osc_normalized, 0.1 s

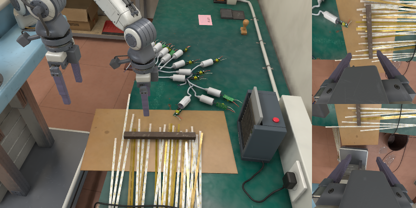R 561 -175 1005, 0 0 -100, 0 -100 0, 80. L 753 -91 895, 5 0 -100, 11 -99 0, 80. Camera 858 -670 1477, -9 70 -71, 99 13 0

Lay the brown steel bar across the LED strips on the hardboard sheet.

[0.000, 0.000, 0.000, 0.000, 0.000, 0.000, -1.00, 0.001, 0.003, 0.000, -0.005, -0.008, -0.001, -1.00]
